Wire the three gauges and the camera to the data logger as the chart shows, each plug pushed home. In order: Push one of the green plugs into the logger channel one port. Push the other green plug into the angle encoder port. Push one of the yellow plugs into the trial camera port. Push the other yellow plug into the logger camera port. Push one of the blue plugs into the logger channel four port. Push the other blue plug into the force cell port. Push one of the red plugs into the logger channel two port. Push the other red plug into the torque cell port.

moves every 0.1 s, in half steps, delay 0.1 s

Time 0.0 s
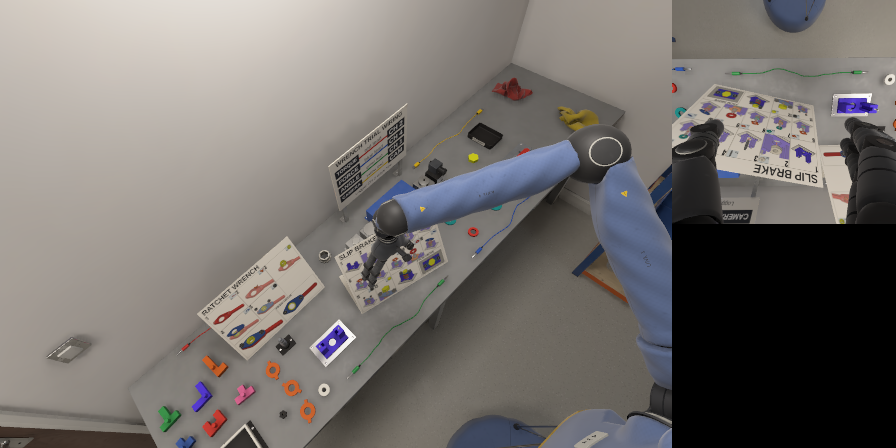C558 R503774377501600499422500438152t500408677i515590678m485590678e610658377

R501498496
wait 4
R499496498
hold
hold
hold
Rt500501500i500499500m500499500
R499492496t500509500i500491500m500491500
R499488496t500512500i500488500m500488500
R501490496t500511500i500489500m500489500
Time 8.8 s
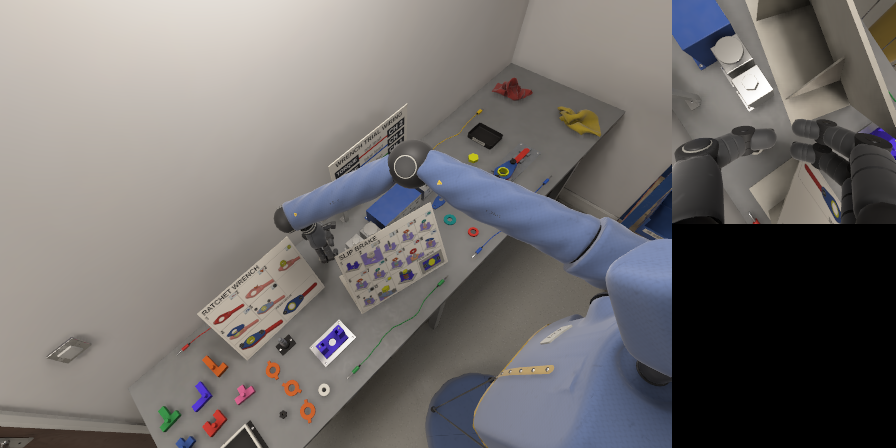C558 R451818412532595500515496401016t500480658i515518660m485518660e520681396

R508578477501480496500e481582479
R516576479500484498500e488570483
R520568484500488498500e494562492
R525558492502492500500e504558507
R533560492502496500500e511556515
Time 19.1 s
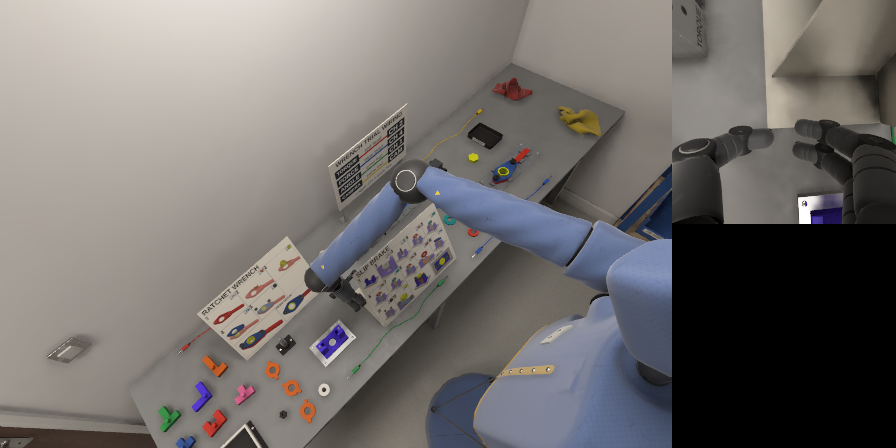C558 R465847376524596514560497420022t500477659i515521660m485521661e523695400

R482424432493492513500
R491424430493492513500
R494426424493492513500e512452511
R498436417491494512500e505462503
R504448410491496510500e502476500
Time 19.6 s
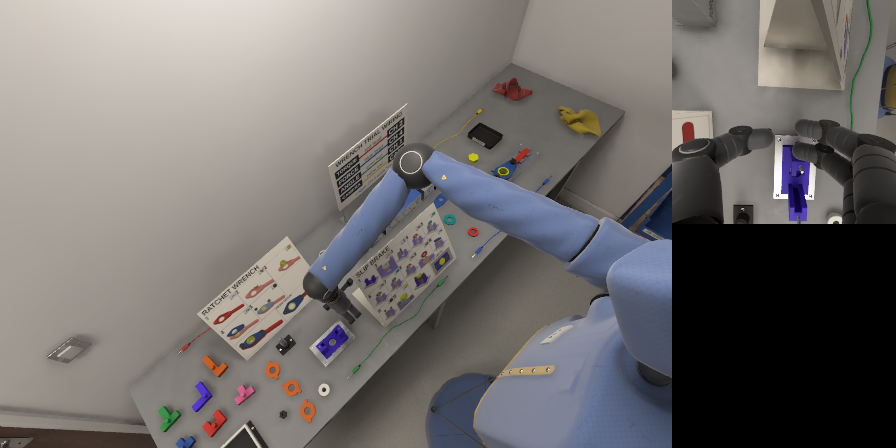C558 R460827356510599509567500426022t500477659i515521660m485521661e525681402

R511464406492498508500e497490495
R519482400492498508500
R521494400492500506500
R523512401492500506500
R521540415495500505500
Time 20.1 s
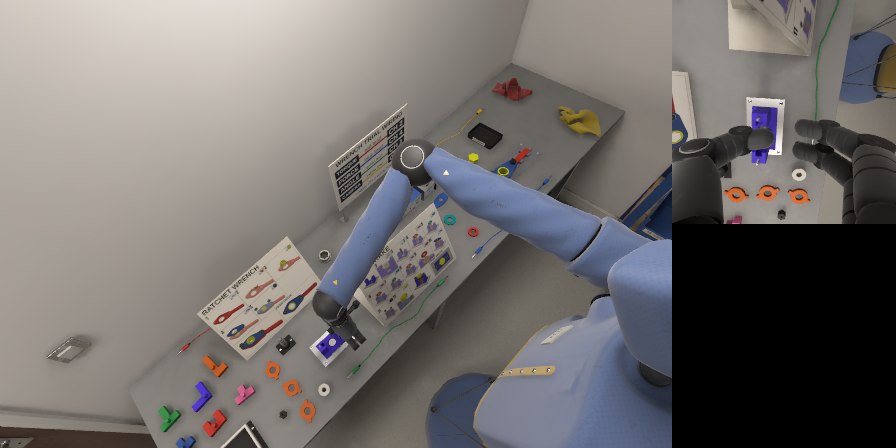C558 R464821332503600503568501427022t500477659i515521660m485521661e523680400

R520564429495500503500e478558472
R515578450
R510578469
R506558485
R506534491
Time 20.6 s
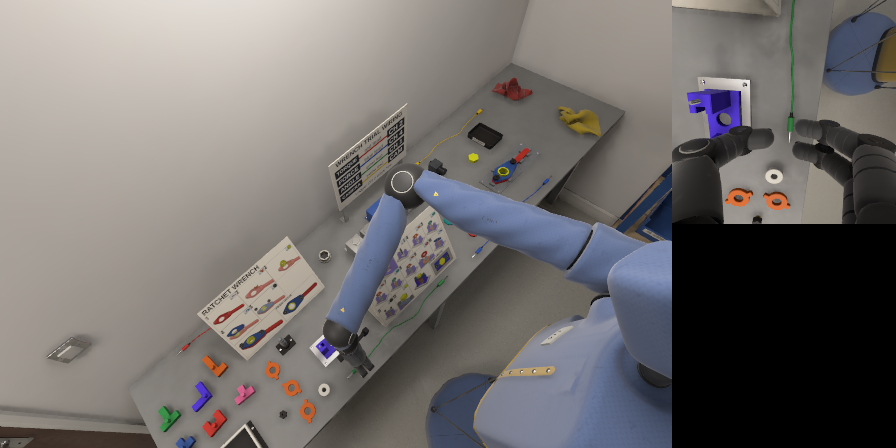C558 R468838316500600500568500427022t500477659i515521660m485521661e518695393

R505514495
hold
hold
hold
hold
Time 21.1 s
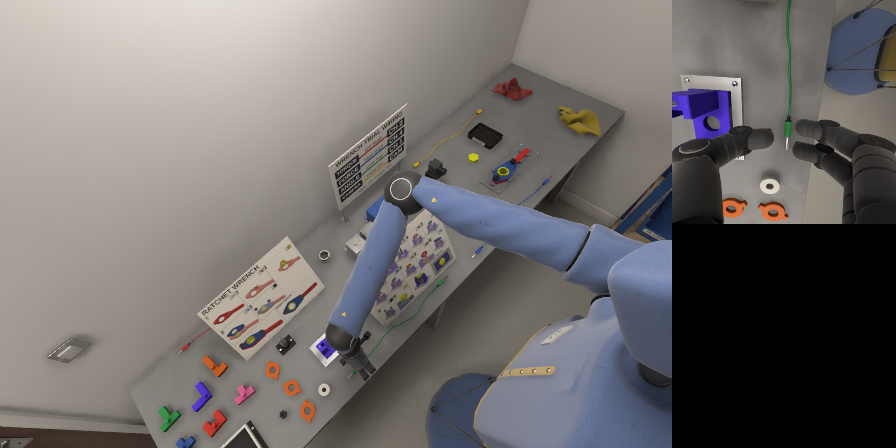C558 R469843315500600500568500427022t500477659i515521660m485521661e518699392

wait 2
R499506496
R500518494e505536503
R500536490e509564504
R499548487e503562495
R499550487e499552487
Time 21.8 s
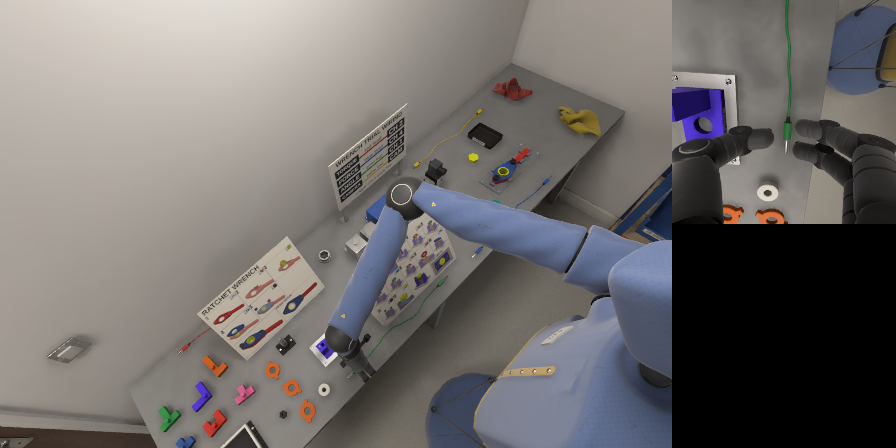C558 R468849313500600500568499427022t500477659i515521660m485521661e519706393

R499542489e506554493
R500534494e512556501
R503528497e512546503
R502522499e506530500
R500514500e504518499
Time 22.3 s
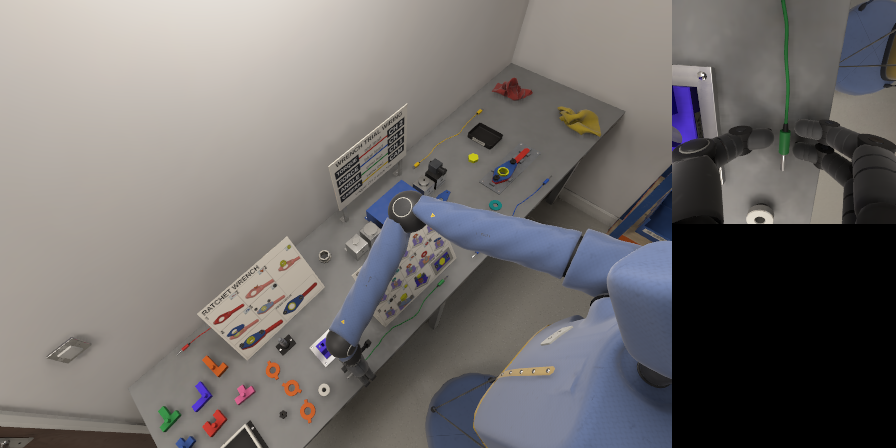C558 R468860312500600500568500427022t500477659i515521660m485521661e520720391

R501506496
hold
hold
Ri500501501m500502501
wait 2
Rt500505501i500496501m500496501
hold
Rt500505500
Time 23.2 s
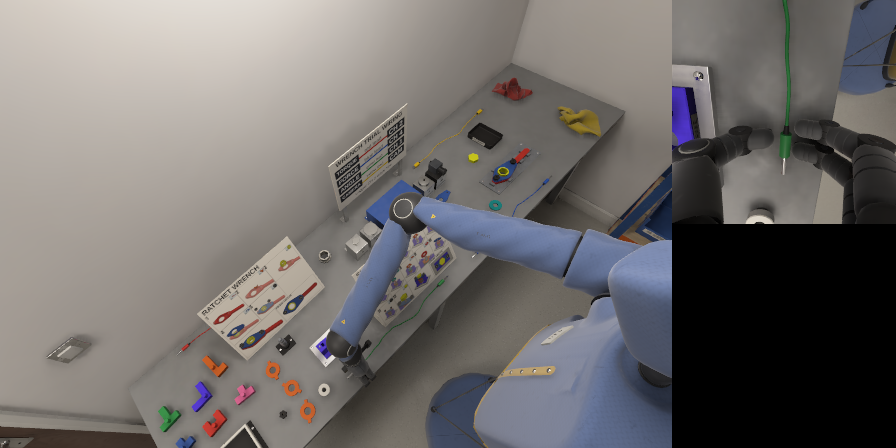C558 R468861312500600500568500427018t500479658i515520660m485520660e520722391

Rt500504500i500495500m500495500
Ri500495500m500495500
Rt500503500
Rt500498500i500496500m500501500
Rt500501498i500499499m500498499
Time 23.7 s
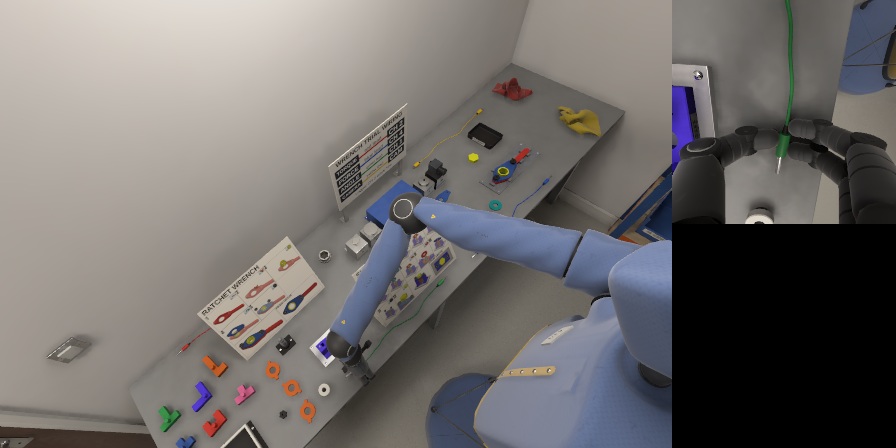C558 R468861312500600500568500427008t500483659i515514660m485514660e520722391

Rt500509495i500493496m500492496
Rt500516491i500489494m500487494
R500498500t500517490i500487493m500486493
R500492500
R502484499i500487494m500486493
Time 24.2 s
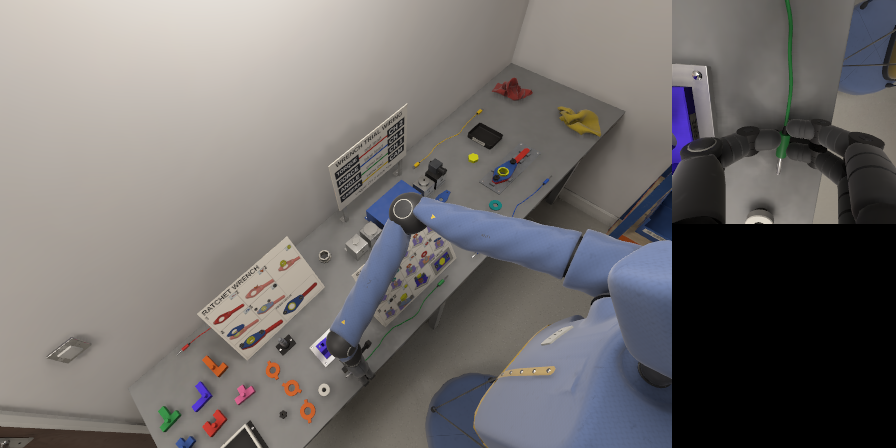C558 R468861312500600500568500427004t500485657i515512658m485513659e521722391

R503474497t500515491
R500470498t500516491m500485493
R500470498
R500478498
R500490498t500517490i500486493m500484492
